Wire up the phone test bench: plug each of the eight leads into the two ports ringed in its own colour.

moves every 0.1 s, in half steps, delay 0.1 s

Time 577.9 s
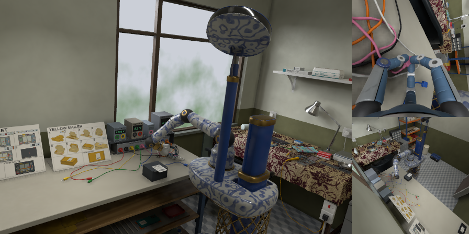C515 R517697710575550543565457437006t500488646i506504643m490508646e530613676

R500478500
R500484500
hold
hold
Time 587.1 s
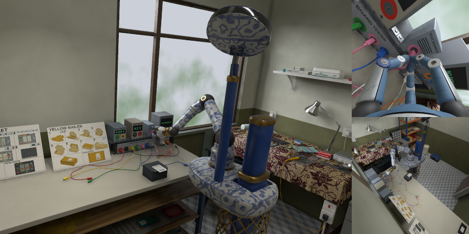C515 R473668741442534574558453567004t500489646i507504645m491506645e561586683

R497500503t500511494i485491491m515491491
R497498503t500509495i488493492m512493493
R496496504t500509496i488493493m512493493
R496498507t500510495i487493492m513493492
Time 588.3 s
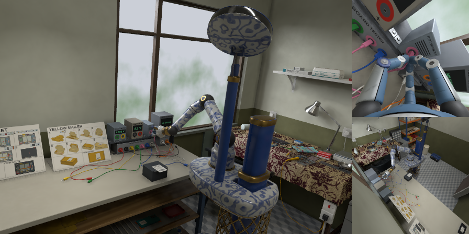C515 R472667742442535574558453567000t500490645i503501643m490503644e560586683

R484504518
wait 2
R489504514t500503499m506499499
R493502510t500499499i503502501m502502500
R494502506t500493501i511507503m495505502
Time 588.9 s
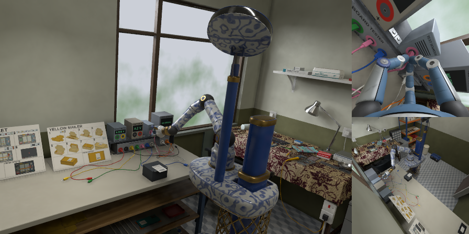C515 R472667742443535574558453567001t500489646i504502643m490504645e560586683

R499502501t500489501i515509503m490507502
R507498490t500489501i513508502m490507502
R517488480t500494501
R521482476t500498500
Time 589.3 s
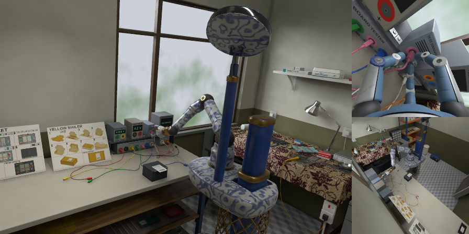C515 R473667741442535574558453567027t500477646i518510646m481510646e561586683

R523482475497500500500
R538478473492496500500
R554478477484490501500t500498500i502501500m499501500
R557492497476486501500
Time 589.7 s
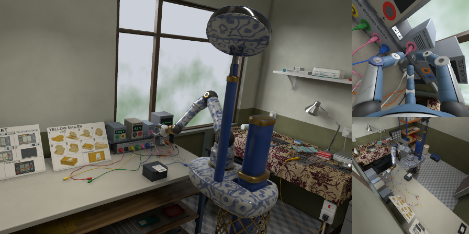C515 R479663736441537571556456570031t500477646i520511646m480512647e566579680

R554510520469482500500
R555522535465482496500
R559526540466486492500
R564526541467492487500
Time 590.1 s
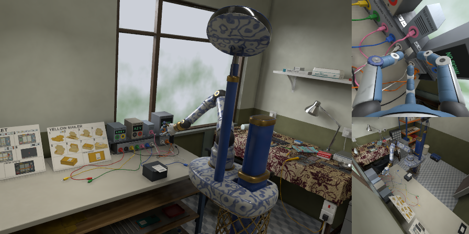C515 R491666740435553554547472584034t500475647i521512646m479513647e583576680

R568528542470500482500
R564530541475506477500
R557528537479512476500
R552524535483516475500
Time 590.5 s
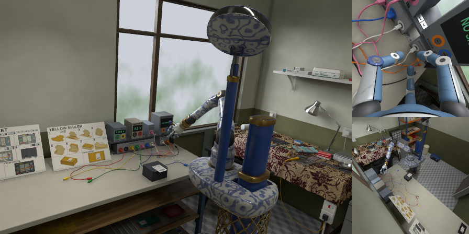C515 R505673748444571542545484588034t500475647i521512646m479513647e587577680

R547520530487520473500
R540518525490524473500
R535516524491526475500
R531514523493526476500
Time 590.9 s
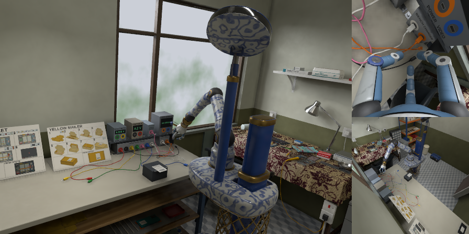C515 R516678754464584541555484582034t500475647i521512646m479513647e572573677

R527516524494526477500
R514526525496520482500
R503536525497514486500
R494538523499508493500
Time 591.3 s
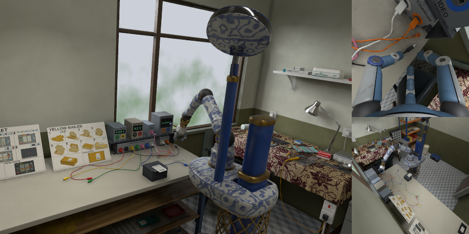C515 R521682759481589541564480574034t500475647i521512646m479513647e556576674

R490530516
R494516508
R497506503
hold
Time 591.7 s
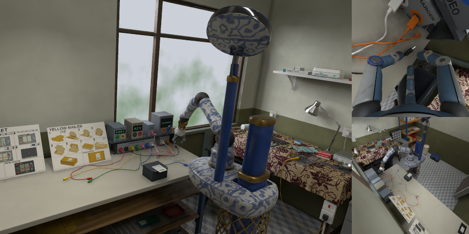C515 R519688762485590541566478572034t500475647i521512646m479513647e551582677

hold
R497508506t500505500i496498500m505497500
R497518511
R497524517t500505500i496498500
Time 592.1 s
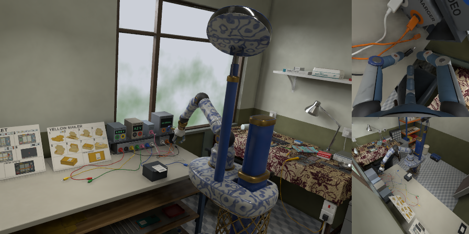C515 R519690763485590541566478572030t500477647i520511647m481512647e551583677

R497524517t500502499i497498499m503498498
R497524517t500506497i492495496m508495496
R497522517t500501499i498499499m502498499
R497522514501498499500t500505499i494497498m506496498
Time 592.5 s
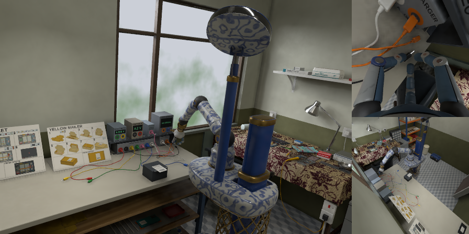C515 R518695767485590541566478572016t500483645i514508645m487508644e550589680

R499520510t500508497i491495495m510494495
R499518504t500510496i488493493m512493493
R500518503t500495502i506503503m493504503
R499516501
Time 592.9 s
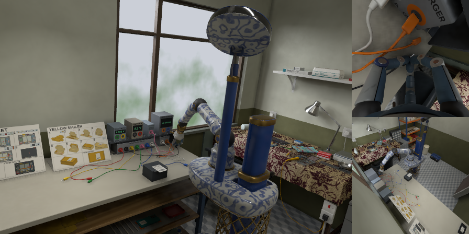C515 R518699769485590541565478572000t500490642i507504641m494503641e550594682

R500516500t500492504m488508507
R500516500m485507508
Rm482507509
R500514500m479507510
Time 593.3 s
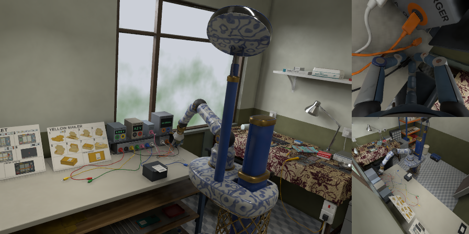C515 R518700769485590542565477572014t500481646i516509646m496507640e549595682

Rm477508510
Rm475508511
Rm472507511
Rt500503500i499500501m481500509
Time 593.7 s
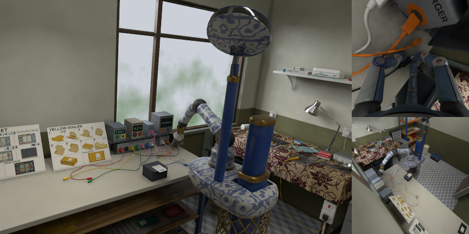C515 R518700769485589542565477572017t500481647i516509646m495511641e549595682

R501514499t500503499i498499499m489497505
R499506501t500504498i493497497m506492496
R499506501499500501500t500504498i493496497m507492496
Rm506494497
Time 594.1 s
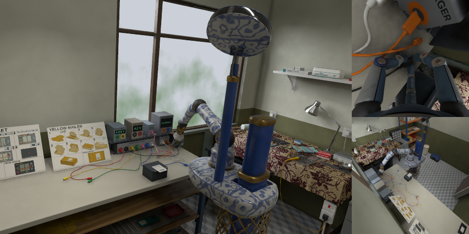C515 R518701769485590541565477572013t500486645i512507645m487509645e549595683

hold
hold
hold
R501502499504500501500
R503502497508500503500
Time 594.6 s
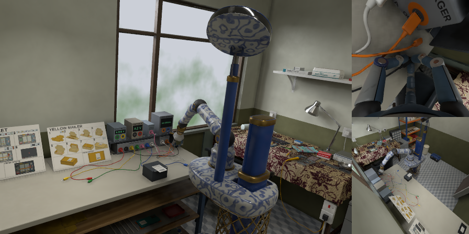C515 R518701769485590541565478572010t500486644i510505644m488508645e550596683

R503500497516500504500
R503500497521500507500
R503500497527500510500
R503500494530500510500t500502500m502497499
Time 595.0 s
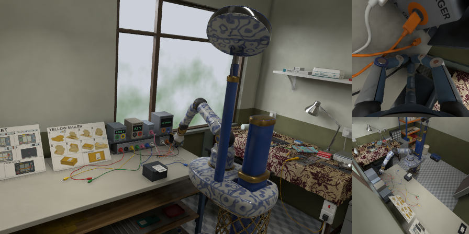C515 R518701769481584551566473570010t500486645i509505644m489508645e550593682

R503500494531500511500t500503500m503496499
R501502496531500511500t500503499
R501502496531500511500t500503499i499499500m505496498
R501504496531500511500i499500500
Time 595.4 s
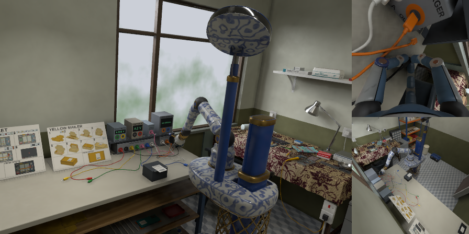C515 R518700768475569568569464563009t500487645i509505644m488508646e551592682

R501504496531500511500m504496498
R503504497531500511500t500502500i501501501m502497499
R503502497520500508500t500501500i502501501m501497499
Ri503501501
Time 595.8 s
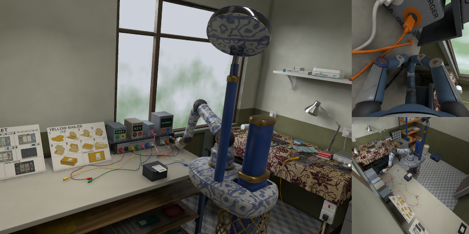C515 R518700768470550581572456553009t500487646i508505644m489509646e551597684

Ri502501501m501498499
Rt500501500m500498500
Rt500502499m502497499
Rt500505498i496498498m506495497
